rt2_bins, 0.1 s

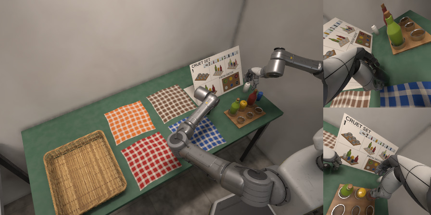R 637 -179 254, -1 1 -100, 99 -17 -1, 54, tips 13 16 134, 25 86 135, 7 86 135, -11 87 131. L 694 28 63, 0 0 -100, -45 89 0, 51, tips 13 -17 134, 25 -84 136, 6 -85 135, -11 -85 131. Base. Camera -28 629 1165, 59 -21 -78, -36 -93 -1

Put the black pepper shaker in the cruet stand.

0 131 115 131 128 128 129 123 128 128 128 128 128 128 128 128 128 128 128 128 128 128 127 128 128 128 139 129 126 128 128 130 128 128 130 128 128 130 128 128 128 128
